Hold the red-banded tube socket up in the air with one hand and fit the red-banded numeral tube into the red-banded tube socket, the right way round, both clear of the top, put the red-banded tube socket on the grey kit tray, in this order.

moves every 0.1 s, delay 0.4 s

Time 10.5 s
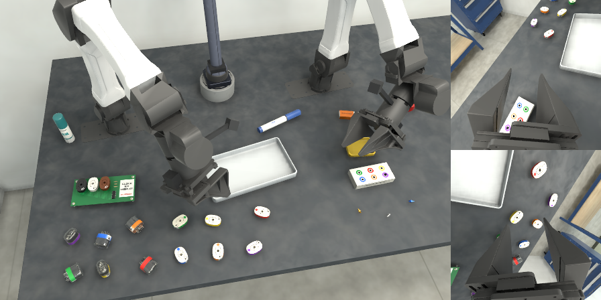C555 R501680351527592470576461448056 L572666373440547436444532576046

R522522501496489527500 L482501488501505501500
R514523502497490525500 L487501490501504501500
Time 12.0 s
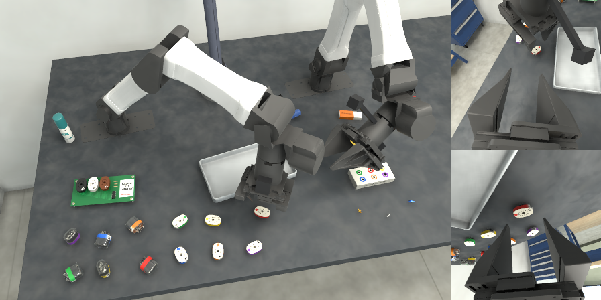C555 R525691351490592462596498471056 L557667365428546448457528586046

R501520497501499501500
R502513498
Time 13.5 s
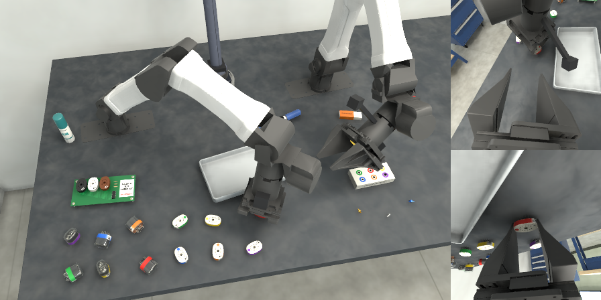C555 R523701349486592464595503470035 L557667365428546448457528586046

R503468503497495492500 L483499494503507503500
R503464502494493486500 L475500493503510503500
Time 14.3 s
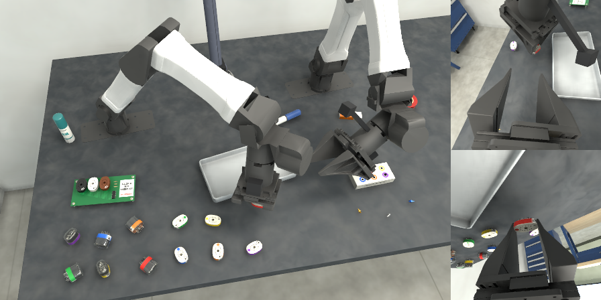C555 R520690350497592460596492475035 L550666361423546457465526590046

R496474487485485471500 L463496490504515504500
R494474487485485472500 L463497491504515504500
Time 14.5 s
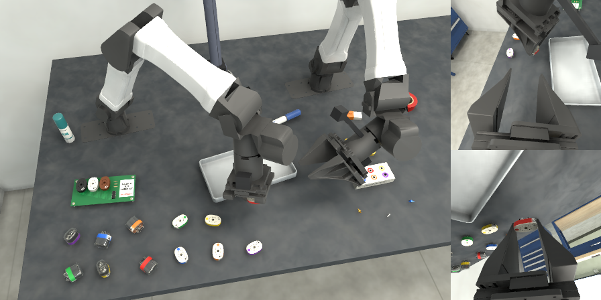C555 R518687350508590456596482479035 L545666359420546462471525592046

R495475489485486474500 L466498492505514504500
R497475490486486476500 L469498493505513504500
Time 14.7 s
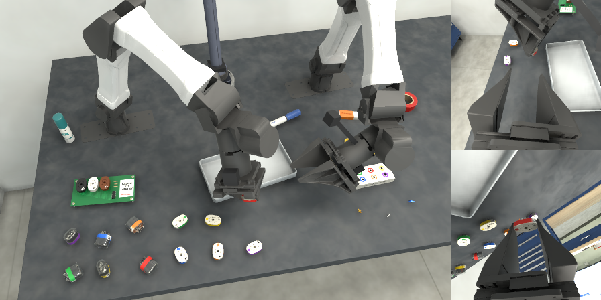C555 R515684349519586453594470485035 L540665357416545468477524594046

R501477493487488480500 L472498494505512504500
R503479495489489483500 L476498495504510503500
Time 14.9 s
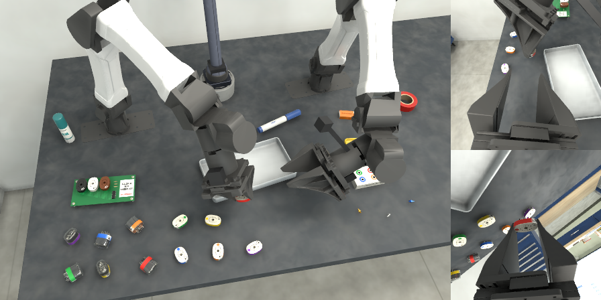C555 R512682348531581450591459491035 L534665354414544475484524596046

L480498495504508503500
L484498496503505502500
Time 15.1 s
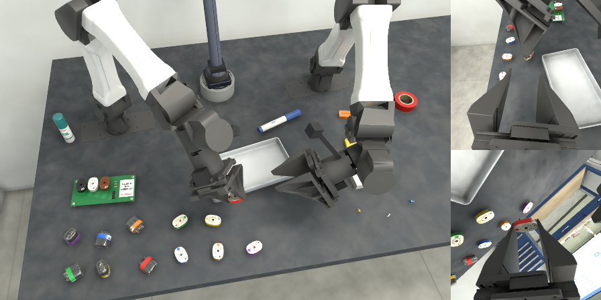C555 R509680347542574448586449497035 L529664351412543481490523597046

L488499497503502501500
L491500498502501500500
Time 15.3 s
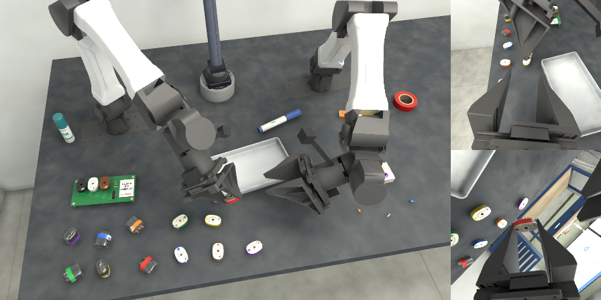C555 R507678346550568447581442502035 L525664350410542487496521598046

hold
hold
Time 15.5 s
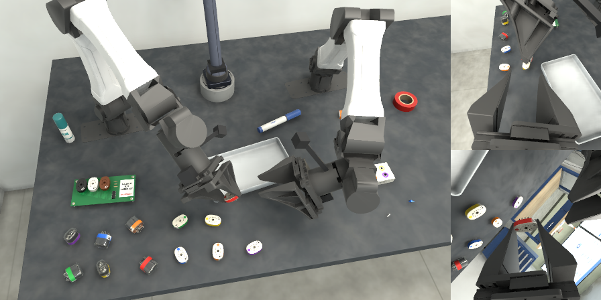C555 R507676346555564446578438507035 L522664348410542490499521598046

hold
L499501499
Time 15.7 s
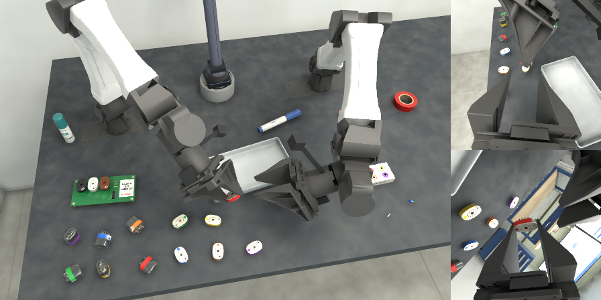C555 R508675345557562446577436509035 L520664348409542492501520598046

hold
hold
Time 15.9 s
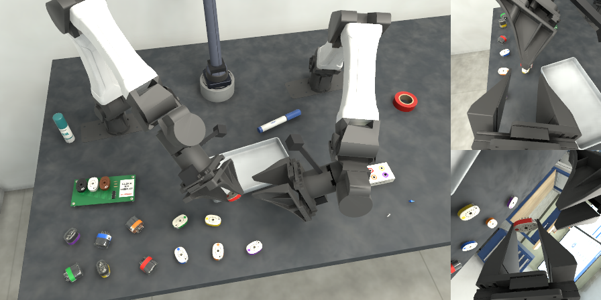C555 R508675345558561446576436509035 L519664348409542492501520598046

L491508500502500501500
L483515501503501503500
L475521500503501504500
L472522497502501504500
L475516495501500504500
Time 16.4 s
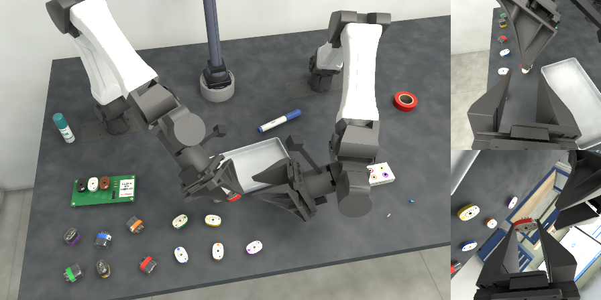C555 R509675345558561446576436510035 L519664348409542492501520598046

L479510494
L486505495
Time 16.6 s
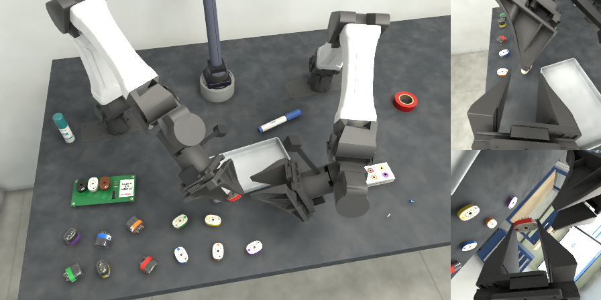C555 R509675345558561446576436510035 L517665348409541494501518598046

hold
hold
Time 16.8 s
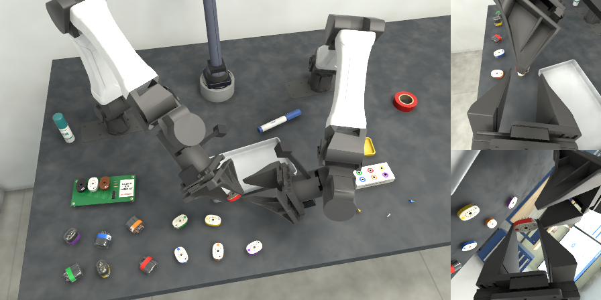C555 R509675345558561446576436510035 L513669349409541496502515599046

hold
hold
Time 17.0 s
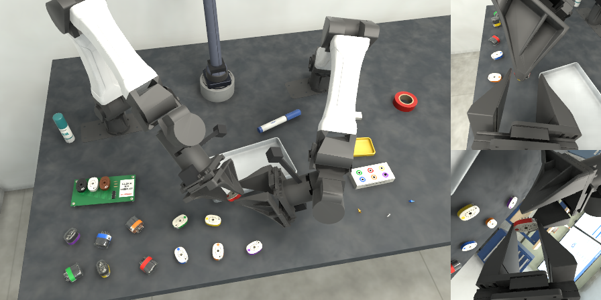C555 R509675345558561446576436510035 L510672348408540496502515599046

hold
L499501500500500501460
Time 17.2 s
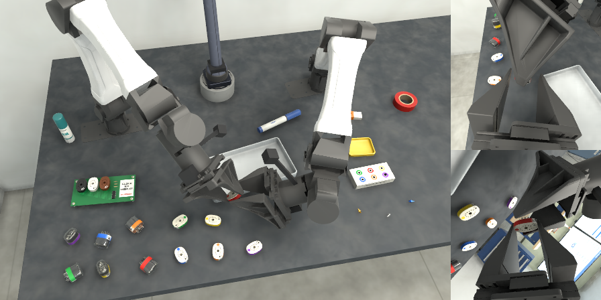C555 R509675345558561446576436510035 L508672348408539496502515599046

L499501500501500501460
L500501500501500501465
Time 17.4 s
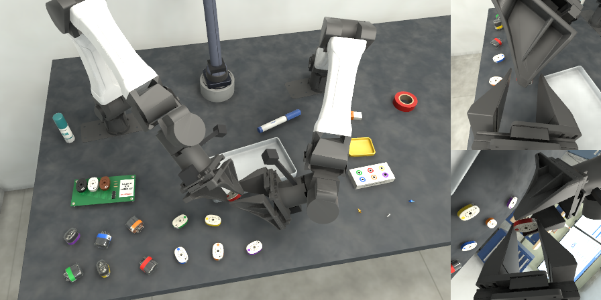C555 R509675345558561446576436510035 L508672348408539495502516599046

L500500500
hold
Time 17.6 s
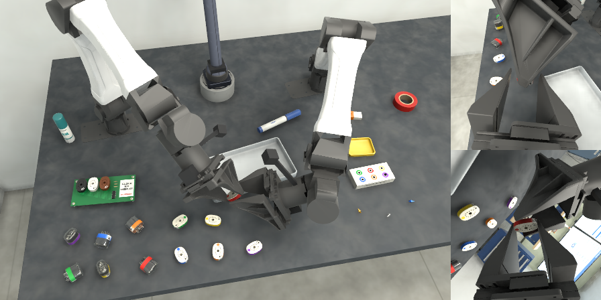C555 R509675345558561446576436510035 L508672347408539495501516599046

hold
R502497499498499499516
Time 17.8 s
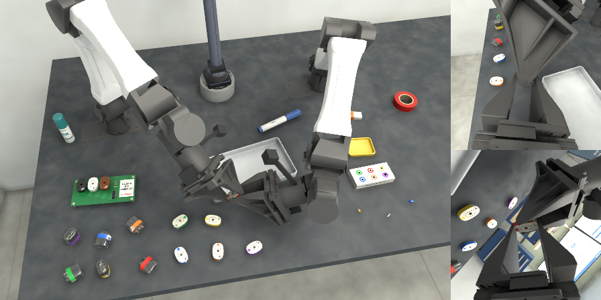C555 R509675346558561447576436510035 L508672347408539495501516599024

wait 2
R501497499
R495492500499499500500
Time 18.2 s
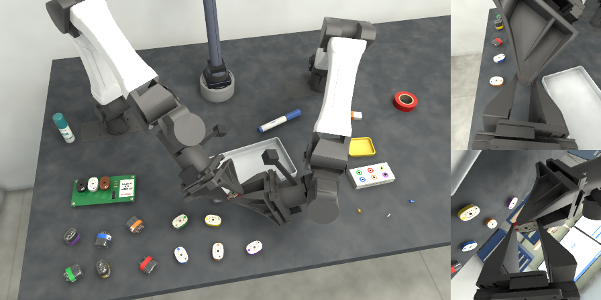C555 R509675346558561447576436510035 L508672347408539495501516599023

R486483502500498501500
R477481502500494504500
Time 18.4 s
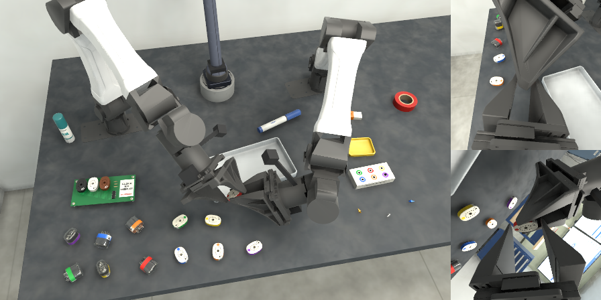C555 R509675346558561447576436510051 L508672347408539495501516599023

R470488499501488509500
R466502497502482515500 L498500503498502501500
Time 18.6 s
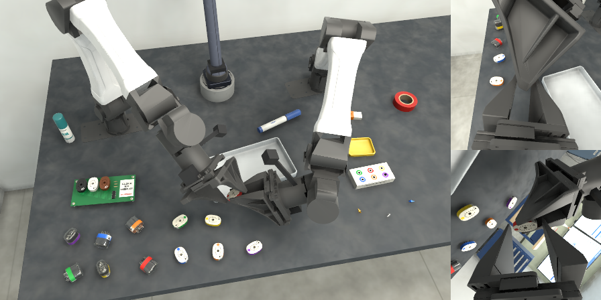C555 R509675345558561446576436510051 L508672347408539495501516599023

R465513495502478519500 L496499509495506502500
R465520494502475521500 L493498517490511504500
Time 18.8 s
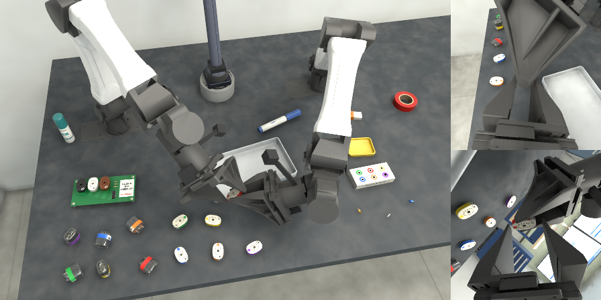C555 R508673345559560446576435510051 L508672347408539495501516599023

R466522493501473521500 L490497525485516505500
R467521492501472521500 L488496531481519506500
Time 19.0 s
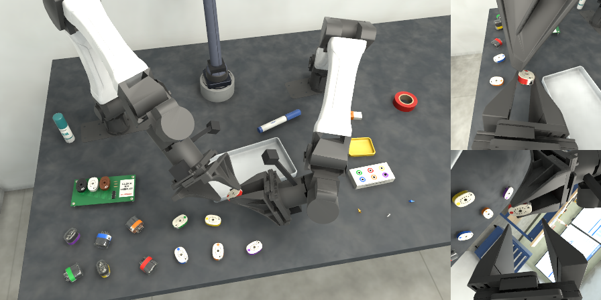C555 R504669343559560445576436512051 L508672347408539495501516599023

R468520492501472520500 L488495535479520506500
R469519492500472520500 L488496536478521506500
